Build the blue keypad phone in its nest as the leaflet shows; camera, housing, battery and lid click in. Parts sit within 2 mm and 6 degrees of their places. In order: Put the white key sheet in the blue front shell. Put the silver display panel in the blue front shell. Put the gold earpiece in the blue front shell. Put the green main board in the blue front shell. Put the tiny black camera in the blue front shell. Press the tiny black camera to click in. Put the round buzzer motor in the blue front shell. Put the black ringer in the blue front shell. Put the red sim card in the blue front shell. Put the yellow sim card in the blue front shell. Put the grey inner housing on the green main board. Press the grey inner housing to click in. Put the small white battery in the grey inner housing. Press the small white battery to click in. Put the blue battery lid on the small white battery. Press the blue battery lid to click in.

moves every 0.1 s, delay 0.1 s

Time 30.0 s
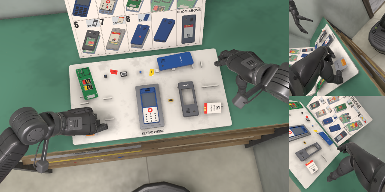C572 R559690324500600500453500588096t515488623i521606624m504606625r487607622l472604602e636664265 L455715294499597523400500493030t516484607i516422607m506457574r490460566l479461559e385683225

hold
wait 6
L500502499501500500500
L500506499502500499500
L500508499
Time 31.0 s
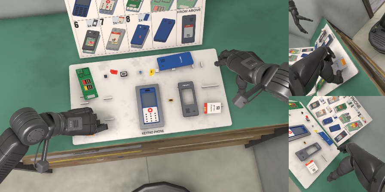C572 R559690324500600500453500588096t515488623i521606624m504606625r487607622l472604602e636664265 L455716294499597525400501493030t516484607i516422607m506457574r490460566l479461559e385684224

L500508499
L501506500
L500504499
L500502499
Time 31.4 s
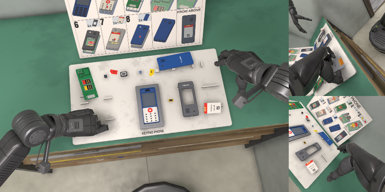C572 R559690324500600500453500588096t515488623i521606624m504606625r487607622l472604602e636664265 L456719294500597525400501493030t516484607i516422607m506457574r490460566l479461559e385685224

hold
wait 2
Lt500496499i500505500
hold
Lt501495499i501505500
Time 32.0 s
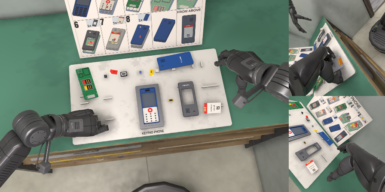C572 R559690324500600500453500588096t515488623i521606624m504606625r487607622l472604602e636664265 L455719294500597525400501493027t516482607i516425607m506457574r490460566l479461559e385685224

Li500501500
Lt500499500i500502500m500500499r500500499
Lm500500497r500500497l500500498
Lt499499499i500503499
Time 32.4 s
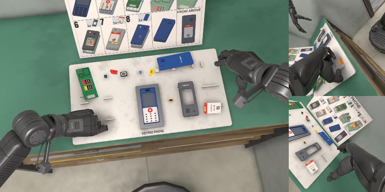C572 R559690324500600500453500588096t515488623i521606624m504606625r487607622l472604602e636664265 L455719294500597525400501493025t516481607i516426608m506457573r490460565l479461559e385685224

Lt500498499m500500497r500500497l500500497
Lm500500497r500499498
hold
hold
L500496499
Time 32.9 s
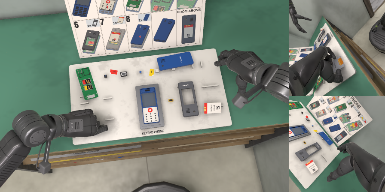C572 R559690324500600500453500588096t515488623i521606624m504606625r487607622l472604602e636664265 L455719294500597525400501493025t517481606i516426608m506457569r490459562l479461556e385685224

L501493499
L504489501499500500500
L510486504498500500500
L519485509497499500500
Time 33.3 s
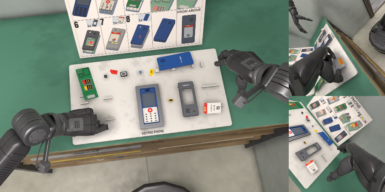C572 R559690324500600500453500588096t515488623i521606624m504606625r487607622l472604602e636664265 L456716294500597524400501493025t517481606i516426608m506457569r490459562l479461556e385684225

L528486513495498500500
L537490518494498499500e522499542
L543494521493499499500e528498546
L546496523492499499500
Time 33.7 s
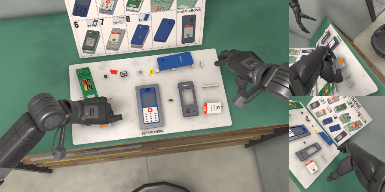C572 R559690324500600500453500588096t515488623i521606624m504606625r487607622l472604602e636664265 L469712301500599516400502491025t517481606i516426608m506457569r490459562l479461556e391684238

L548498523492498500500
L547499522492498499500
L544499521493498499500
L538499519494498499500
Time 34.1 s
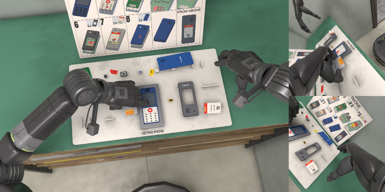C572 R559690324500600500453500588096t515488623i521606624m504606625r487607622l472604602e636664265 L491712311501600502401501489025t517481606i516426608m506457569r490459562l479461556e410684261

L533500516495498499500
L522503510497499499500e521498515
L513506505498500500500
L505506502t499499500i501504499r500500499l500499499
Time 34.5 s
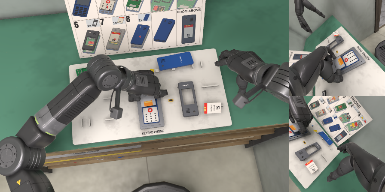C572 R559690324500600500453500588096t515488623i521606624m504606625r487607622l472604602e636665265 L501713316501600496401501487025t517481606i516426608m506457569r490459562l479461556e420683268

L501504500500499499500
L499502499
hold
L499499499
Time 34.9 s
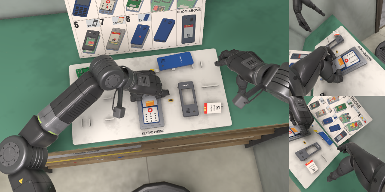C572 R559690324500600500453500588096t515488623i521606624m504606625r487607622l472604602e636664265 L502715317502600496401502486025t516481607i517426608m506457569r490459561l478460555e420684268

hold
hold
hold
hold
L498499499
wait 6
L499501499499503499500
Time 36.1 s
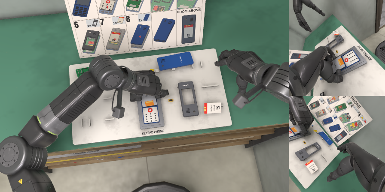C572 R559690324500600500453500588096t515488623i521606624m504606625r487607622l472604602e636665265 L501715317502600496401502486025t516481607i517426608m506457569r490459561l478460555e420684268

L499503499498506498500
L500503499
L500502499
hold
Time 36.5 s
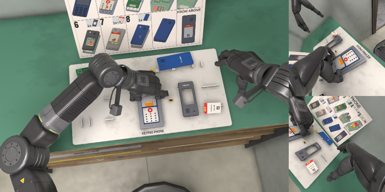C572 R559690324500600500453500588096t515488623i521606624m504606625r487607622l472604602e636665265 L501716317504600494400503491025t516481607i517426608m506457569r490459561l478460555e421686268

hold
hold
L499500499
hold
hold
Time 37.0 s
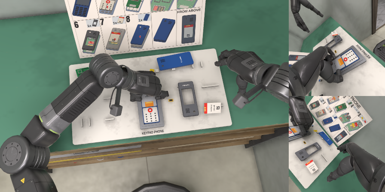C572 R559690324500600500453500588096t515488623i521606624m504606625r487607622l472604602e636665265 L501717317504600494400503491025t516481607i517426608m506457569r490459561l478460555e421686268

hold
Li500502499
Lt500499500i500501500
Lt500501500i500499500
hold
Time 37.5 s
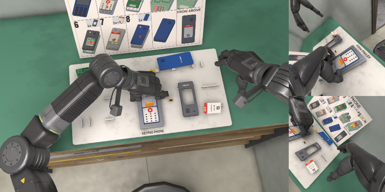C572 R559690324500600500453500588096t515488623i521606624m504606625r487607622l472604602e636665265 L501717317504600494400503491025t516481607i517426608m506457569r490459561l478460555e421686268

Lt499502501i500498500
Lt500502500i500497500m500500502r500500502l500500502
Lt499502500m500500503l500501502
L499499500i499498500r500500502l500500502
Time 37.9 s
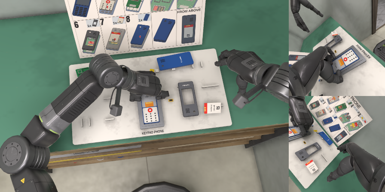C572 R559690324500600500453500588096t515488623i521606624m504606625r487607622l472604602e636665265 L501717317504600494400503491029t516483607i517423608m506457570r490459562l478460556e421686268

Lt500501500m500500502r500500502l500500501
Lm500500502r500500502l501500501
Lm500500502r500500502l501500501
hold
Lm500500501r500501501l500500501
Lr500501501
Ri499500500m500493500r500499500 Ll500501501
Ri497500500m500467494r500480501l501492504
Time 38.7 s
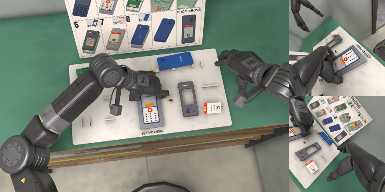C572 R559690324500600500453500588096t515488623i521606624m504606625r487607622l472604602e636665265 L501717317504600494400503491030t516484607i516422608m506457574r490460566l478460559e421686268

Ri495500500m501445473r501448487l503463506
Rm502451457r502438457l507439486
Ri497500500m502474462r502460448l506448460
Rr502488463l504475456
